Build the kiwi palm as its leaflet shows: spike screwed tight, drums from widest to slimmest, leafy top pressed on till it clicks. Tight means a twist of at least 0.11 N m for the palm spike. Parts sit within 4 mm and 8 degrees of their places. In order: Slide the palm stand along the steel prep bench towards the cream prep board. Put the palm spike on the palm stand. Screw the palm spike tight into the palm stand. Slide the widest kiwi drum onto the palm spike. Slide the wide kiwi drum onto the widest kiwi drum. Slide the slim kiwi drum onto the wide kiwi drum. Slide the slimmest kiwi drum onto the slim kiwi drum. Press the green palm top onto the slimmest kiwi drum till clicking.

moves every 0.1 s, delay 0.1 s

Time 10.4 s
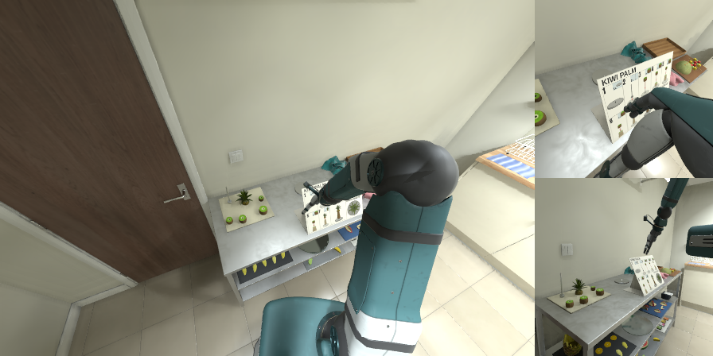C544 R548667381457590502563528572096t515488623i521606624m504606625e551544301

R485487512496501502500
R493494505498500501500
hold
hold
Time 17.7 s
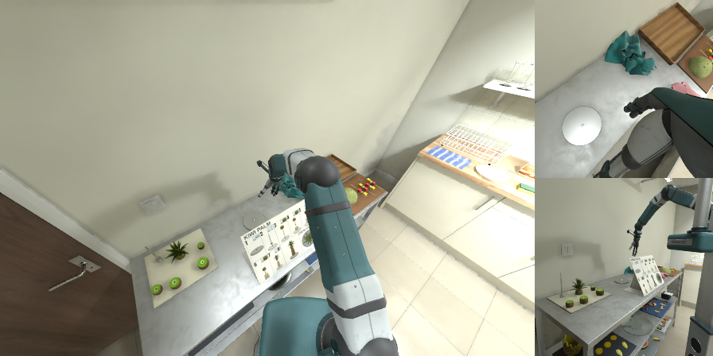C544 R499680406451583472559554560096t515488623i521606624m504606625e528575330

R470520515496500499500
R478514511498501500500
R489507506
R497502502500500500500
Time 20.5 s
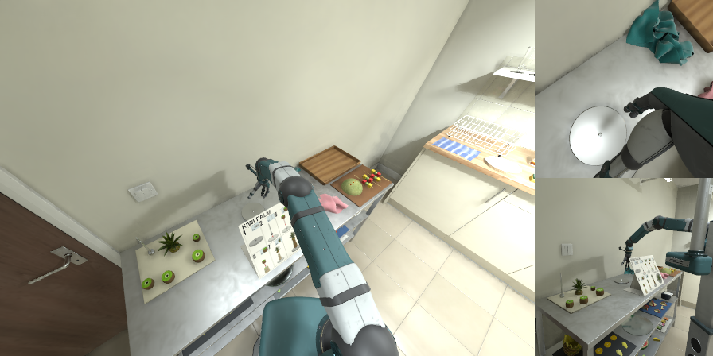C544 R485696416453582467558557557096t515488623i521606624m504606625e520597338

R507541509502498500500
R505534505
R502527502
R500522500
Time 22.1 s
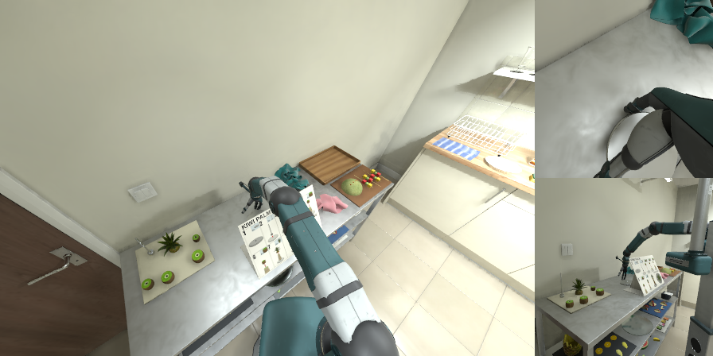C544 R473717407452582467555557561096t515488623i521606624m506613624e514608337

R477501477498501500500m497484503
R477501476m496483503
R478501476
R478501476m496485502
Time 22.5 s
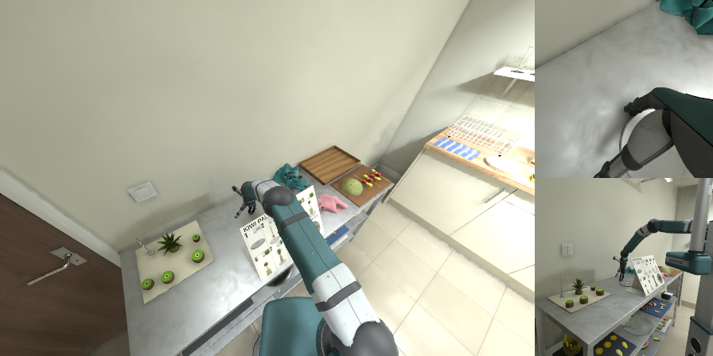C544 R464717399452581467555557561096t515488623i521606624m506605626e509604334

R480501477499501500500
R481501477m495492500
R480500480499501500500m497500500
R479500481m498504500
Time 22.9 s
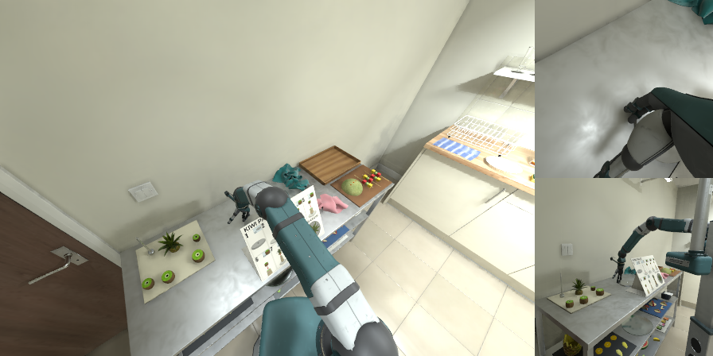C544 R456718390451581467555558560096t515488623i521606624m502594627e504601331

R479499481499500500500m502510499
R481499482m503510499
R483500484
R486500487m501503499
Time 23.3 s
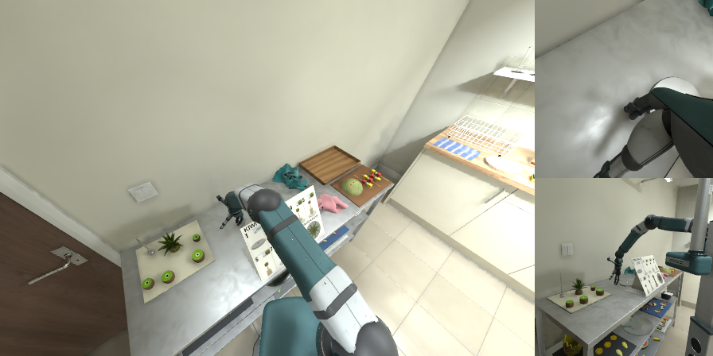C544 R449717384451580466555559559096t515488623i521606624m503603626e499600328

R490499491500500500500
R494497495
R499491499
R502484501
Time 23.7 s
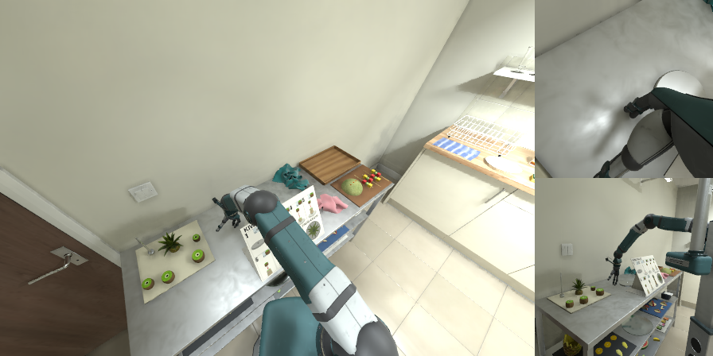C544 R445717380451580466555559559096t515488623i521606624m504606625e497599326

R501472500
R496462496
R490454491
R486453487
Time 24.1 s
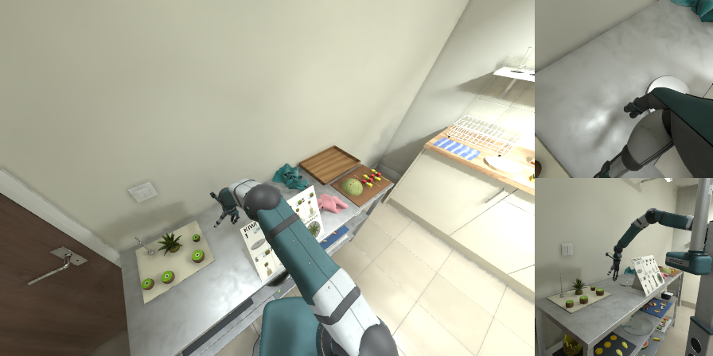C544 R444704379451580466555559559096t515488623i521606624m504606625e498591323

R487459488500500500500
R490470491
R494484495
hold
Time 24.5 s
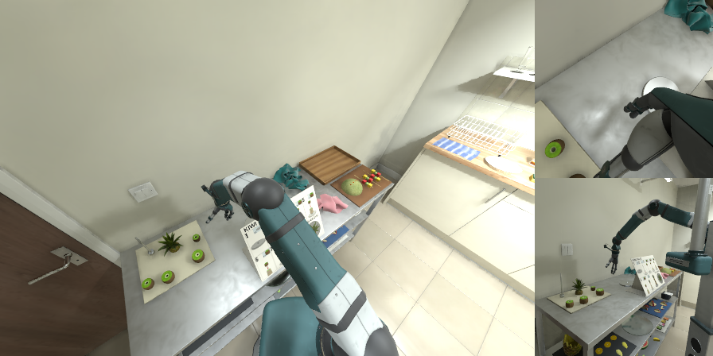C544 R439689374450580466554559559096t515488623i521606624m504606625e498579318

hold
hold
R511501503499502499500
R523502508499504499500
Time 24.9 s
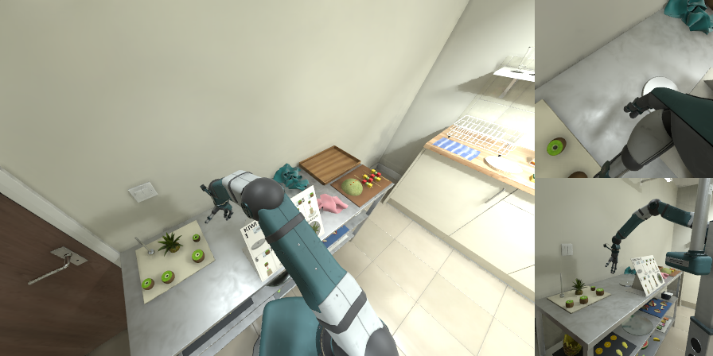C544 R439689374450580466555559559096t515488623i521606624m504606625e498579317

R536503513498507499500
R544504515498509498500
R549505516497511498500
R550505517497511498500
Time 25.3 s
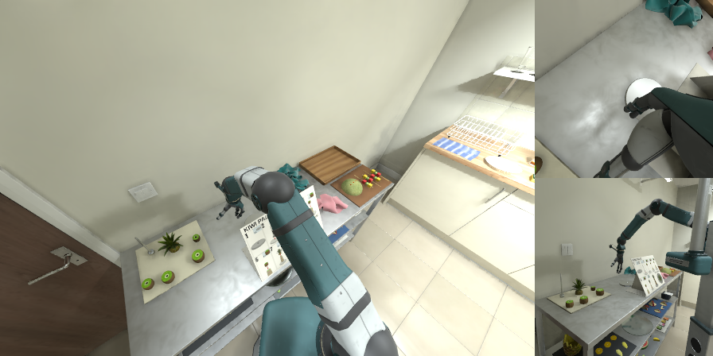C544 R452690379449580468561560552096t515488623i521606624m504606625e504577320

R550504518497511498500
R550505518497511498500
R550507518497511498500
R549511517497511499500
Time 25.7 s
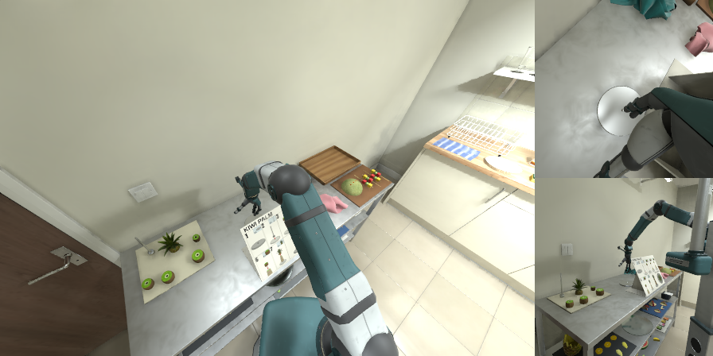C544 R475692387446580474571560538096t515488623i521606624m504606625e513576325

R545519516497509499500
R538528514498507499500
R526533510
R516533505
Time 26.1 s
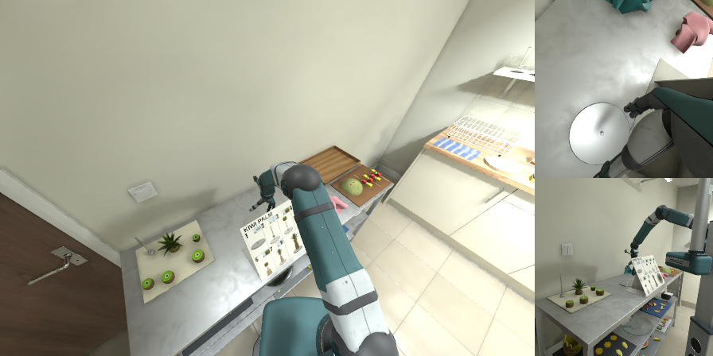C544 R492701394444580478575560526096t515488623i521606624m504606625e521581332

R508530502
R504526501
R501523501
R500520500
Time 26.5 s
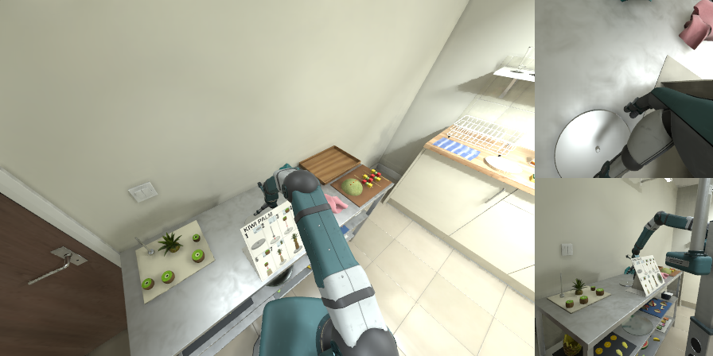C544 R495713395444580478575560527096t515488623i521606624m504606625e523590336

R500512500
R500505500
hold
hold
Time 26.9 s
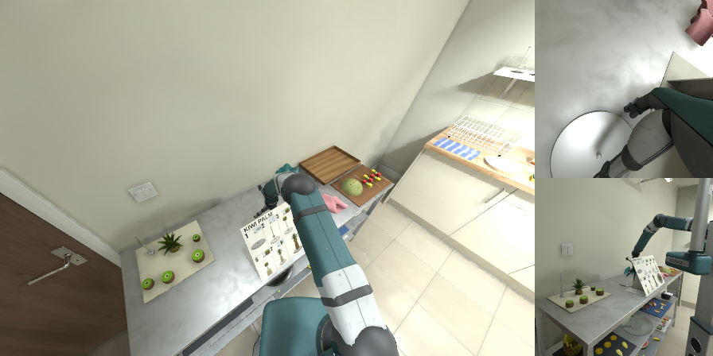C544 R495718395444580478575560527096t515488623i521606624m504606625e522594337

R496499499499500500500
R491499498498500499500
R487500497497500499500
R486500496
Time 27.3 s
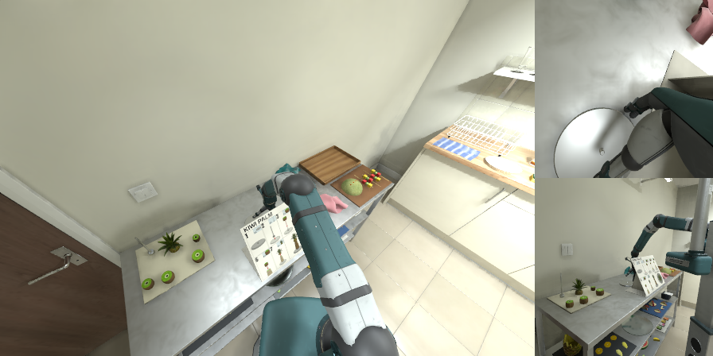C544 R493717395444580476576560526096t515488623i521606624m504606625e521595337

R483500494
R478500492
R473501490i500494503m500492503
R473501490i500493503m500492503
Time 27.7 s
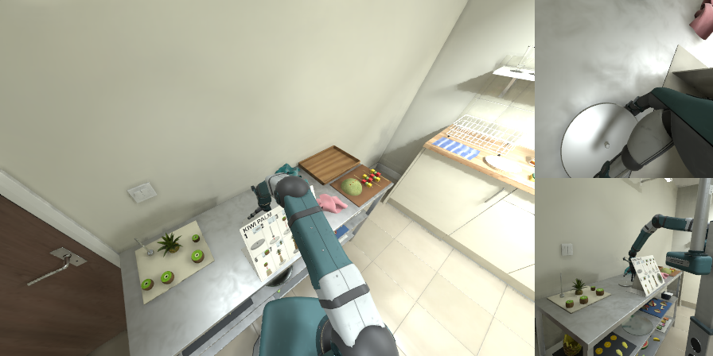C544 R485717392445580475576560525096t515488623i521611622m504612623e517595336

R474501490500500500500i500492503m500490503
R477501491i500493503
R485501495m500491502
R492501498i500493502m500491501
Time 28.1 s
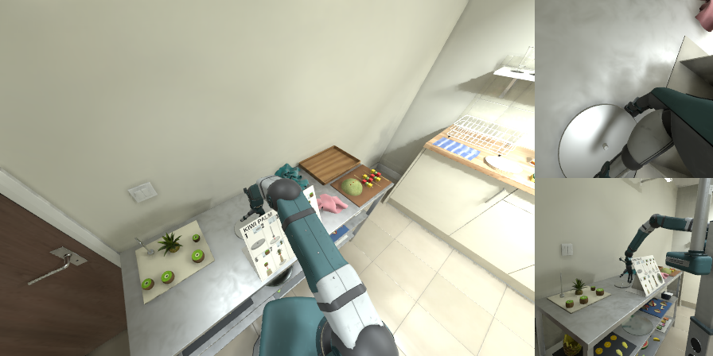C544 R477717389445580475576560525096t515488623i521608623m504609625e512596334

hold
hold
Rm501495501
Ri500498501
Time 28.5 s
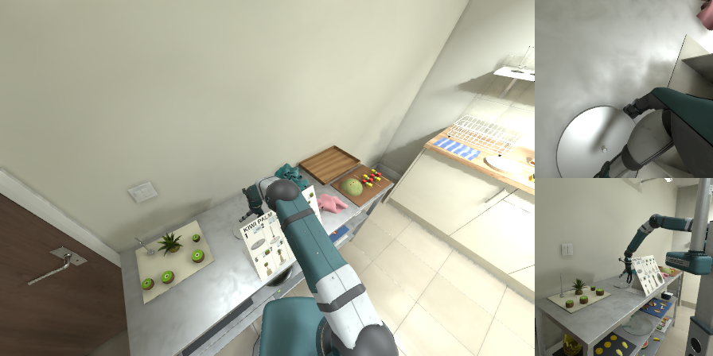C544 R476718388445580475576560525096t515488623i521603625m504605625e511596333

hold
Ri500499500
R496499499
R488499496500499500500m500496501
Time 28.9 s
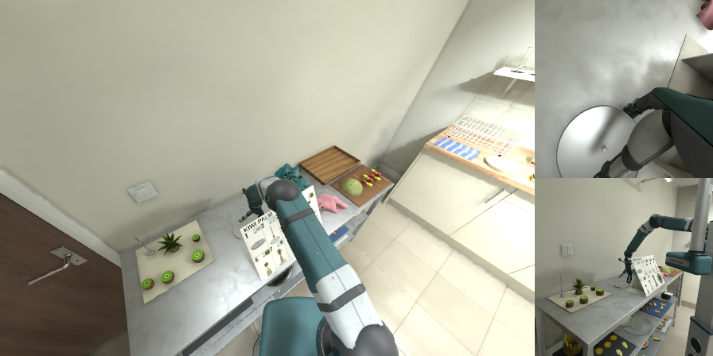C544 R476718388445580475576560525096t515488623i521604625m504606625e511596334

R480500493i500499500
R475500491
R475500491
R475500491
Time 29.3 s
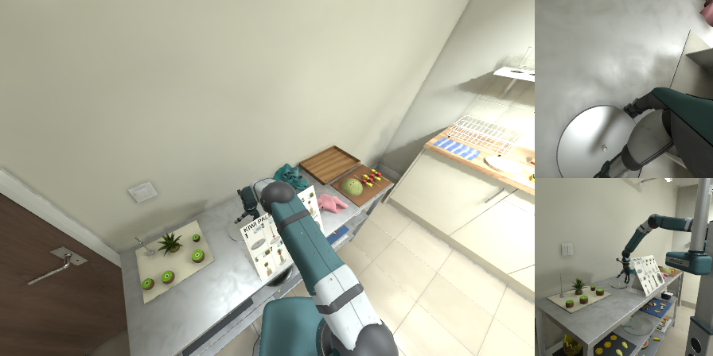C544 R469717386446580475576559525096t515488623i521605624m504606625e508597332

R475500491
R475500491
R475500491501500500500i499500500
R475500491
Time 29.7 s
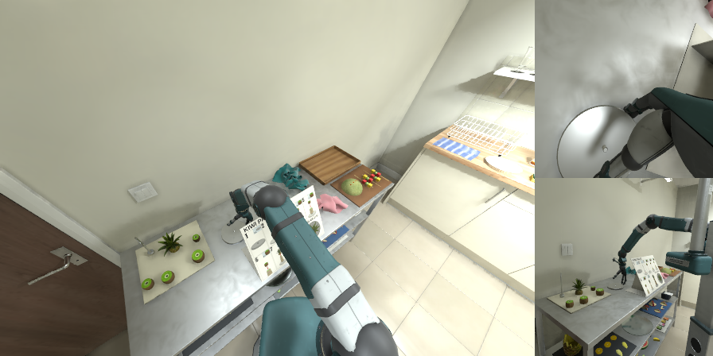C544 R459717382446580475577559525096t515488623i521605624m504606625e502598330

R475500491
R474500491i500499500
R475500491m500494501
R477500492
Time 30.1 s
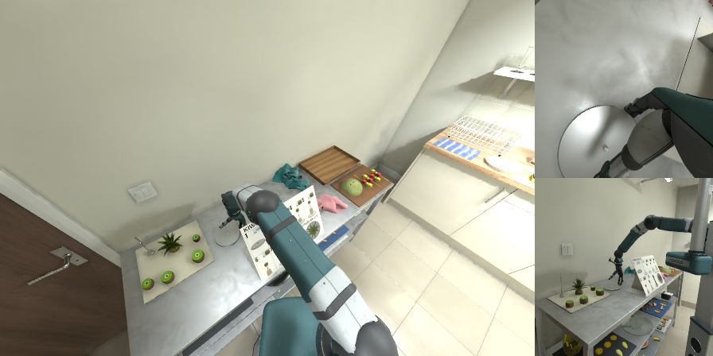C544 R450717379446581475577559525096t515488623i521606624m504607625e498600327

R482500494i500499500m500493501
R489500496i500500499
hold
Ri500501499m500494500
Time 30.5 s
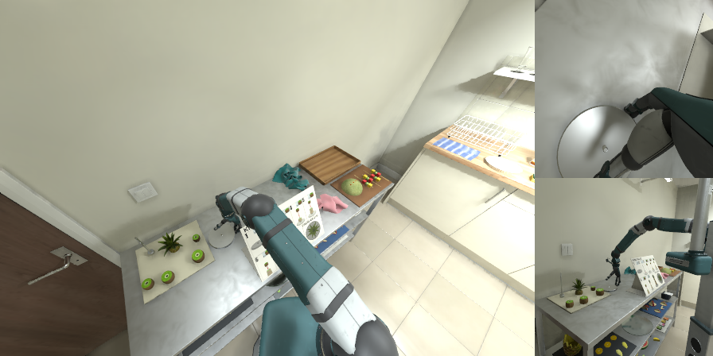C544 R444718376446581475577559525096t515488623i521605624m504606625e494602325

Ri500502499
R499498500500500500500
R503493501500501500500i501503498
R505483503i501503498m500494501
R505470502m500496501
